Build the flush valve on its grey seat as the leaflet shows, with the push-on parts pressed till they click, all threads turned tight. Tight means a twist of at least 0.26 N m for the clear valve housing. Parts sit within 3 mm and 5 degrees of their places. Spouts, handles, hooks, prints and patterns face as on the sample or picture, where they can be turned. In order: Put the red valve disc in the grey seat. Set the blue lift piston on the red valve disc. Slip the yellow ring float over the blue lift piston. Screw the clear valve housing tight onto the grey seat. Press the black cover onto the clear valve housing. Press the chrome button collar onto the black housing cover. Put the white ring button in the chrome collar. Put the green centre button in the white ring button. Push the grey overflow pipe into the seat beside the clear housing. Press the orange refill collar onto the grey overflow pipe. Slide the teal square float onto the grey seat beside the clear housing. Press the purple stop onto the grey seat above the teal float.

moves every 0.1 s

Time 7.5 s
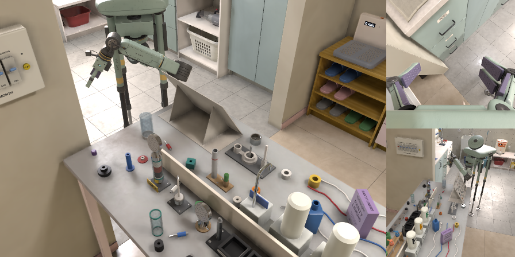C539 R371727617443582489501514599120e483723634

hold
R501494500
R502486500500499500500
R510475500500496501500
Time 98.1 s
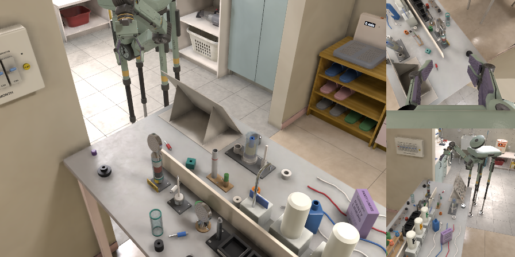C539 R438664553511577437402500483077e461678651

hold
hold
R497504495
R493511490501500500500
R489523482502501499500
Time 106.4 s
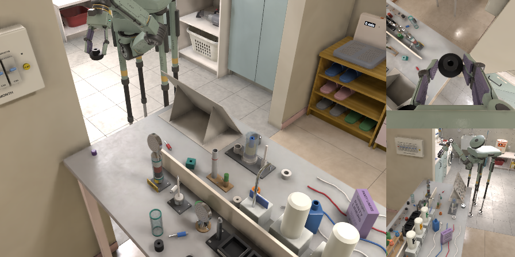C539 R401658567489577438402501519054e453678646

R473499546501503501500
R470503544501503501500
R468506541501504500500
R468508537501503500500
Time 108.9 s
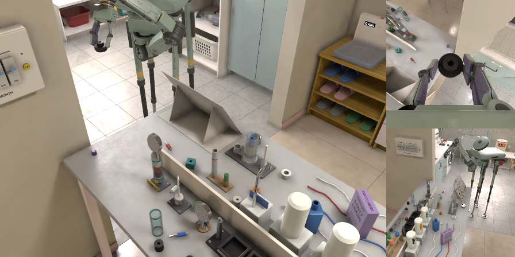C539 R401664592483578439404500528054e477677644

B496535496
B496537496
B497538496
B496540496
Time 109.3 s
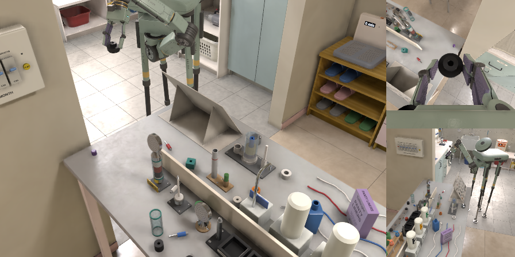C539 R415663589482578440404500529054e491677641

B496541496
B496542496
B496543495
B495543495
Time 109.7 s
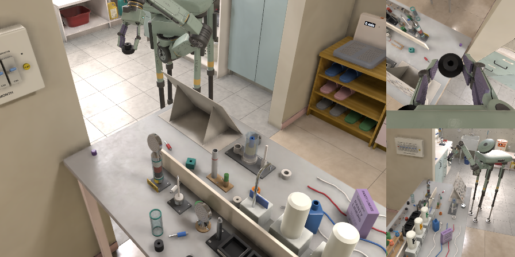C539 R431664586481578440405500530054e508677637

B495545495
B496545496
B496544496
B496544495
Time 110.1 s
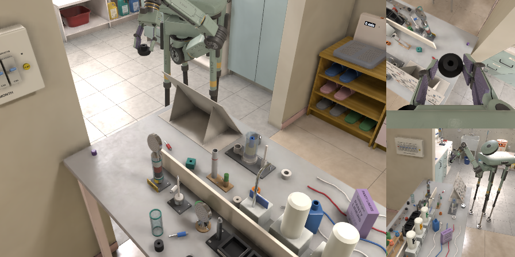C539 R448664583480578440405500531054e526677632

B495545495
B495544495
B495545495
B496543496
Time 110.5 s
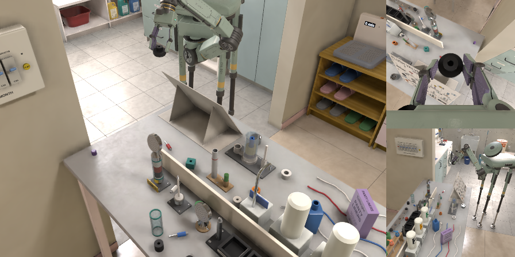C539 R467664579479578441406500533054e543677628

B496542496
B496541496
B496539496
B496538496
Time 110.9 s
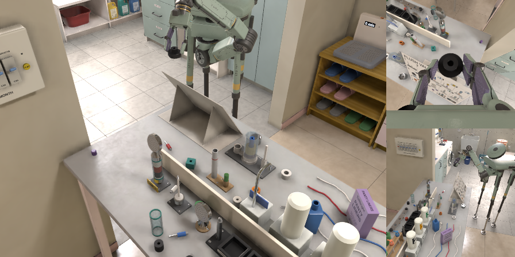C539 R480664576479578441406500534054e560677623

B496537496
B497535496
B497532497
B497530497
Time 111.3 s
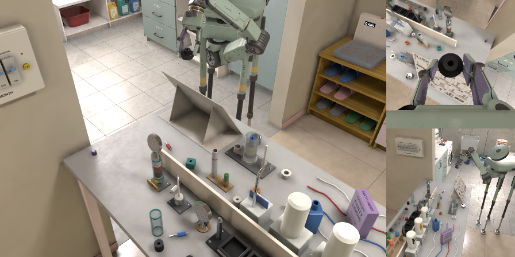C539 R494664573478578441406500535054e573677619

B497528497
B497526497
B498523498
B498520498
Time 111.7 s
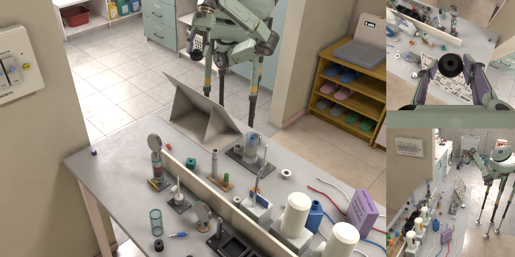C539 R503664570477578441407500536054e583677616

B498517498
B498515498
B499512499
B499509499
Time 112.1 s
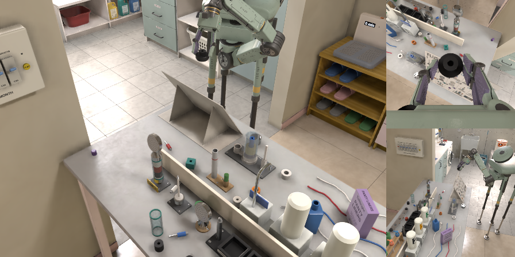C539 R510664569477578441407500536054e589677614

B500506499
hold
B500501500
B500502500
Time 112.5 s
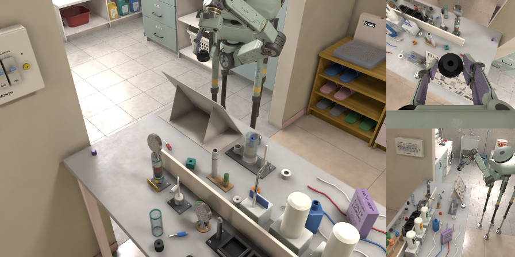C539 R510664568477578441407500537054e591677614

B501505499
B502508498
B503510498
B503513497
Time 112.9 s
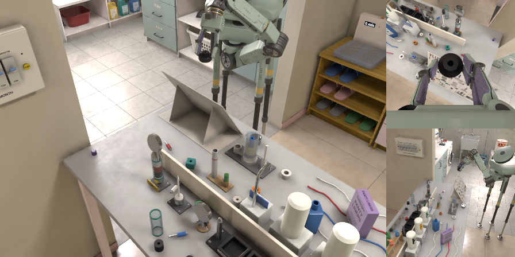C539 R513664567477578441407500537054e593677612

B503515497
B504517496
B505519496
B506522495
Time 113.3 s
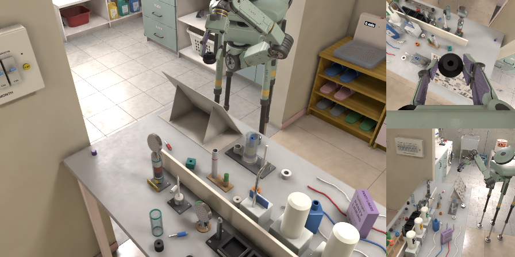C539 R517664563476578442408500538054e598677607

B506524495
B507526494
B508528494
B508530494
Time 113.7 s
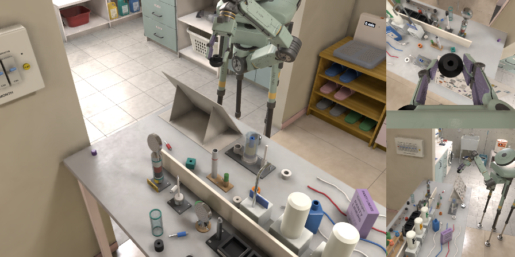C539 R524664557475578442408500540054e605677600

B508532493
B509534492
B509536492
B509537492
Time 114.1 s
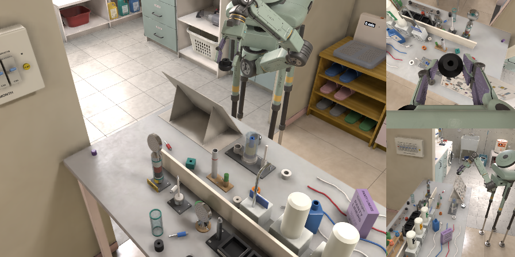C539 R533664548474578443409500542054e614677590

B510538492
B511539492
B511540491
B511542491
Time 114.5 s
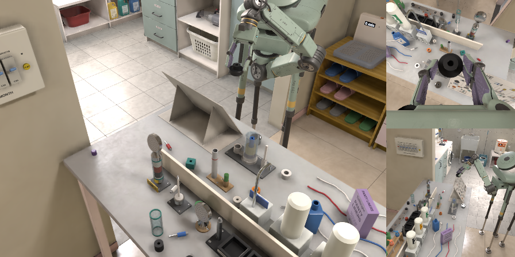C539 R542664539472578444410500544054e625677579

B511543491
B511544490
B512544490
B512545490
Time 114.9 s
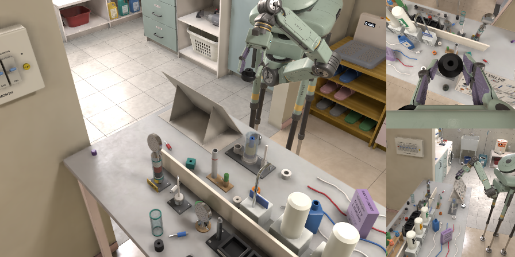C539 R553663528471578444412500547054e636677566

B512546490
B512545490
B512545490
B512545490
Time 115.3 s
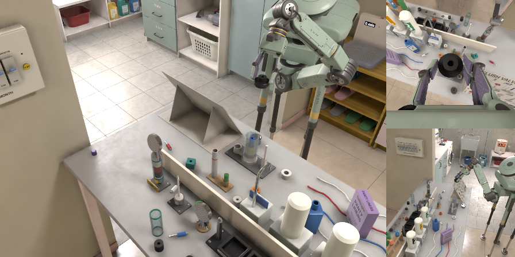C539 R563664517469578445413500550054e648677551

B512545490
B511544491
B511545491
B512544490
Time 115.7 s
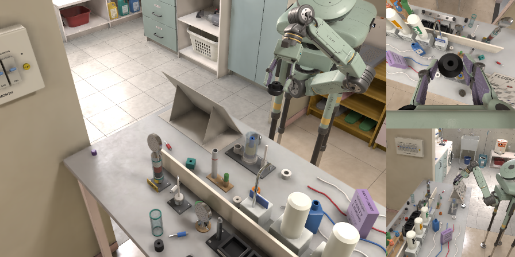C539 R574663505467578446415500552054e659677537

B512543490
B511543491
B511542491
B511541491
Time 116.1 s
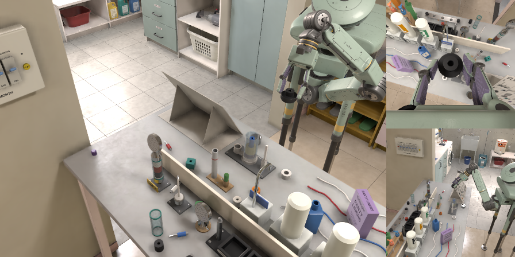C539 R583663493466578447416500555054e669677523

B510539491
B510538492
B509536492
B509534493
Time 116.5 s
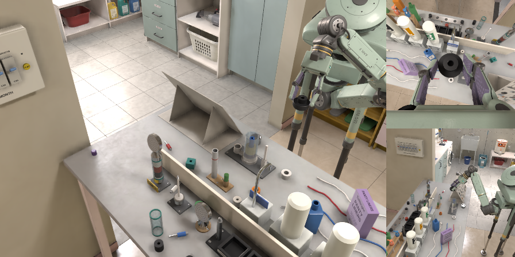C539 R590664484464578448417500556054e678677510

B509533493
B508531493
B507530493
B507528494
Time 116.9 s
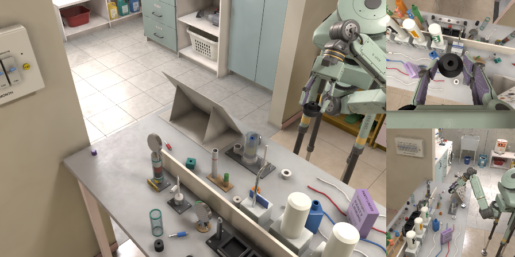C539 R597664475463578449419500558054e685677500

B507525495
B506523495
B505521495
B505519496
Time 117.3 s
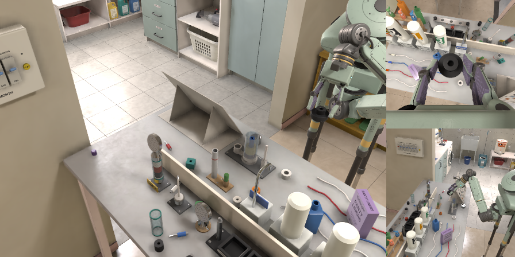C539 R601664468462578449420500560054e690677491

B505517496
B504514497
B503512497
B502510498
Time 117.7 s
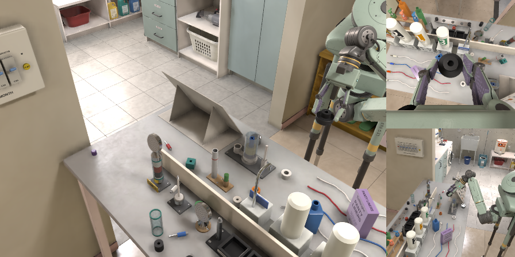C539 R603664465462578450420500560054e693677486

B502507499
B501504499
hold
hold
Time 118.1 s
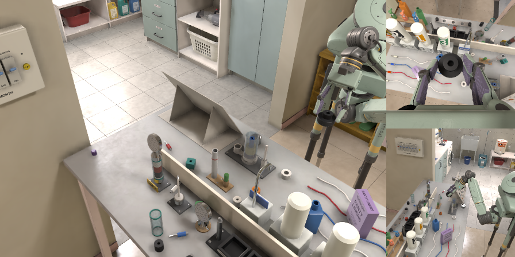C539 R604664463462578450421500561054e694677485

hold
hold
R495501506500502500500
R489504513500504500500
R481511523500506500500
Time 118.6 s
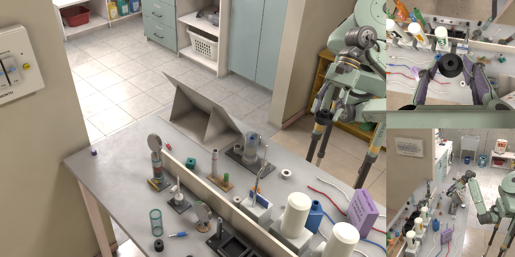C539 R602664466460578451422500563054e693677484

R474518531500509500500
R471523534500510500500
R470525535501510500500
R470526536501510500500e481508491
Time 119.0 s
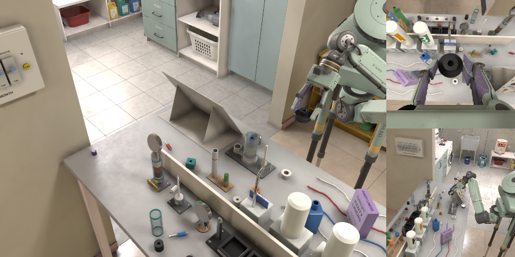C539 R590674481454578457432500573054e687678482

R471526534500510500500
R472528533500511500500
R473529533501510500500
R474530532501509500500e478510493
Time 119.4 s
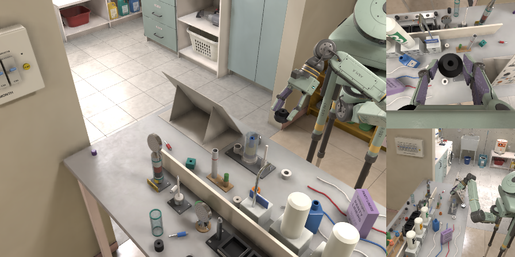C539 R578686495449578464443500582054e679681479

R473532532500509500500e468521488
R474534530500509501500e468524488
R476536528501509500500e475518492
R479539526501508500500e480514495
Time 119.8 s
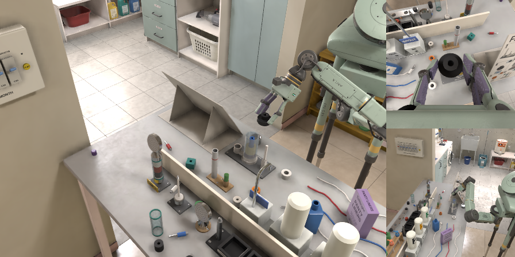C539 R567701509444578471455500589054e666689475

R482540523500507500500e484515495
R487539516500505500500
R493533508
R497525504501501500500
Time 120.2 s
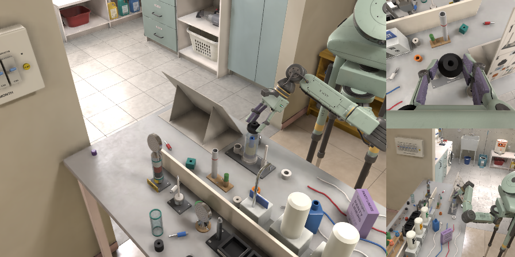C539 R561716516442578475461501592054e661695474

R500515501
R500508500
hold
hold
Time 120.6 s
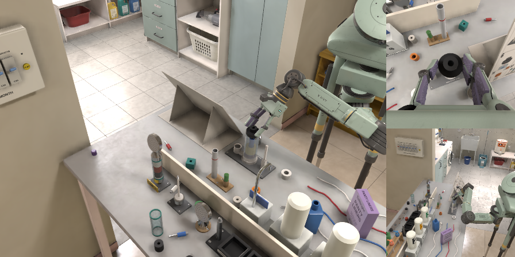C539 R560722517442578476461500592054e661697473

hold
R501504500500500501500
R501509500
R500512499
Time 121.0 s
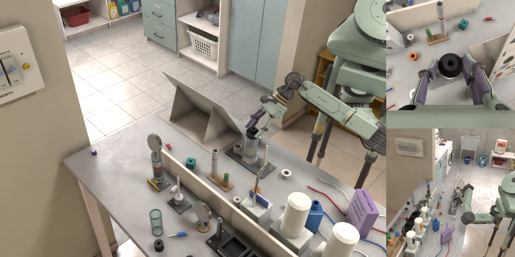C539 R561725517441577476461499592054e662698472

R500513499
R500513500
R499517500500500499500
R499518499
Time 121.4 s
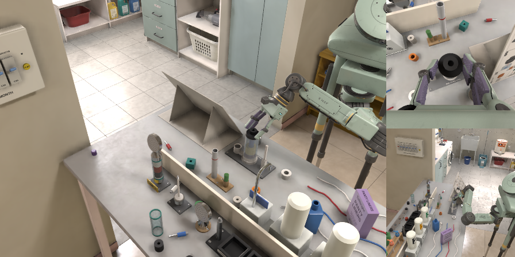C539 R561725517439575475461500592054e662699472

hold
hold
hold
R499507500
R499499500
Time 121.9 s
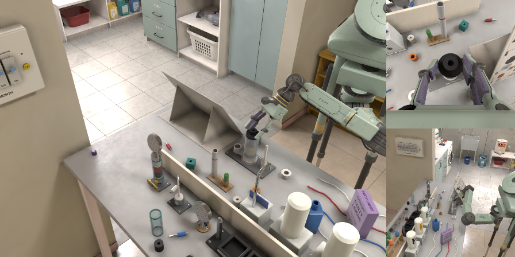C539 R561726517440576475461500592054e662699472

R500497500
hold
hold
R500498500500500500512
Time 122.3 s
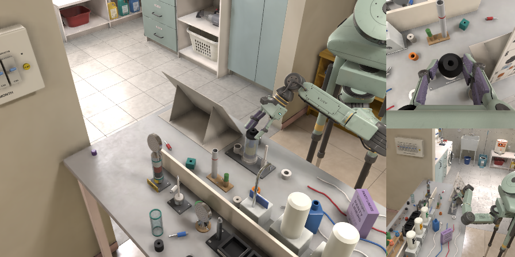C539 R561725517441577475461500592054e662698472

hold
R500499500
hold
hold
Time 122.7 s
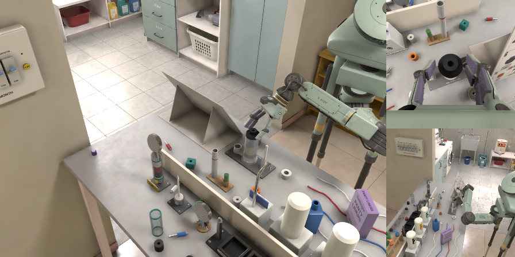C539 R561725517441577475461500592066e662698472

hold
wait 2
R505493502
R511486505
R512482510
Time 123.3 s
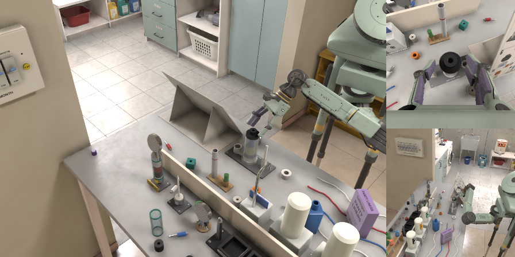C539 R563722518441577475461500592066e663697473

R510483517500501499506
R509489532501502498500
R509499544501502498500e476487510
R508514547501502498500e463503506
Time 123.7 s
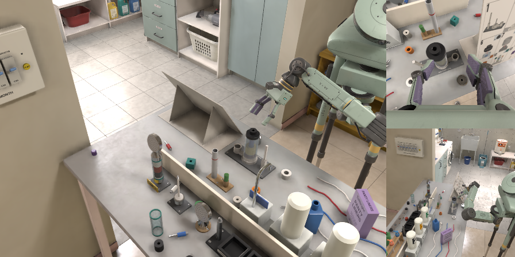C539 R568718533442578477464500593072e658691476

R507528542501502498500e464508505
R506540531e474507505
R505546522500501499500e482508503
R503546513e487512500
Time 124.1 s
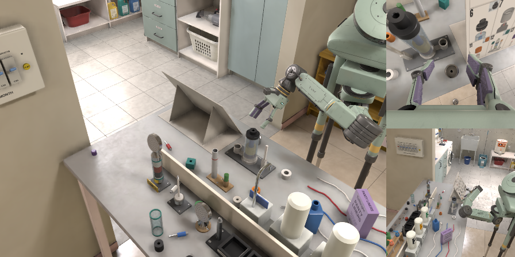C539 R570733545443579478465500594072e646694478

R501542507
R501532504
R501519501
R500508500
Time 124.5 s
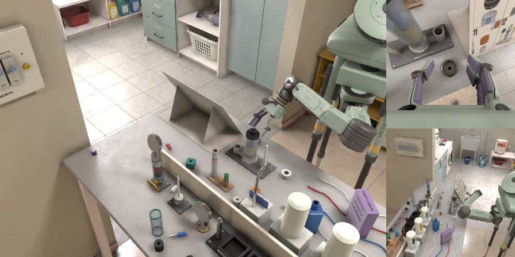C539 R571748547443579479465500594072e642698477

R500503500
hold
hold
R501505499
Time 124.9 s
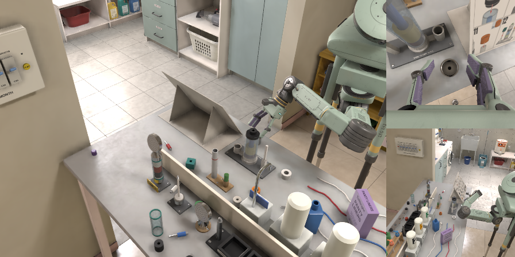C539 R571748547443580479465500594072e642699477

R501512498500500499500
R501518499
R501521500
R500517500
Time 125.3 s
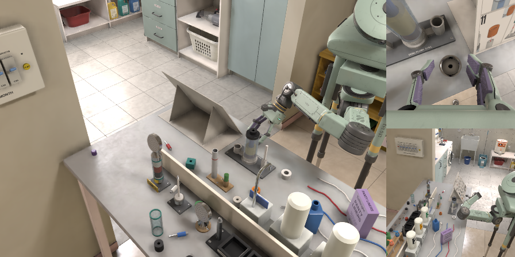C539 R571755547444580479465500594072e642701477

R500511500
R500505500
R500502500
hold
R500500500500500500464
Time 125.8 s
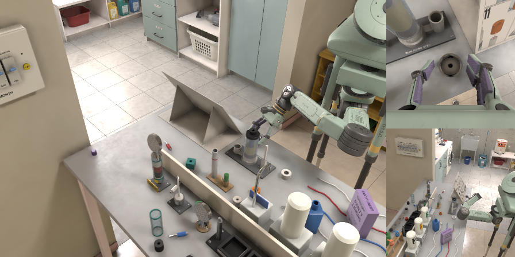C539 R571759547444580479465500594072e641703476

hold
hold
hold
hold
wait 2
